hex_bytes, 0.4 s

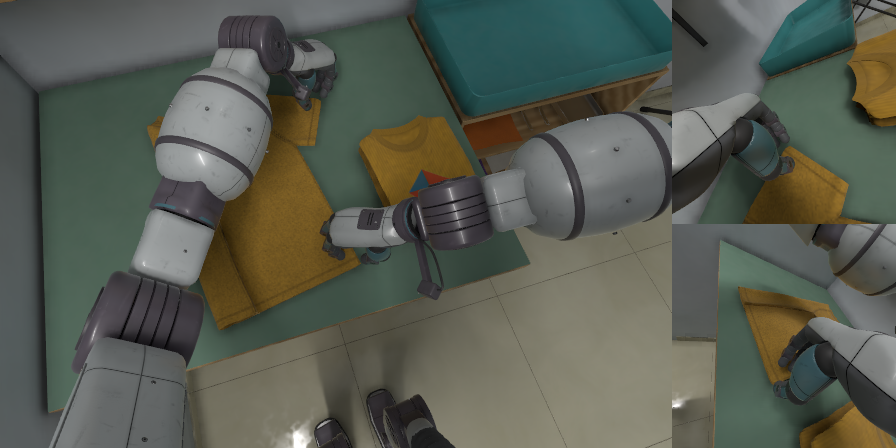R 46 684 222, 0 100 0, -95 0 32, 27, tips 21 34 153, 30 81 154, 6 82 154. L -34 683 578, -2 100 4, -62 2 -78, 27, tips 21 -34 153, 29 -81 154, 6 -82 154. Base. Camera 721, 2 93 38, 100 -2 0

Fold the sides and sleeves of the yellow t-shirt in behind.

80B7FE824800800800C598008008008008008008008008007EF7DD81F7EE82580CC6F800800800800800800800800800800800800
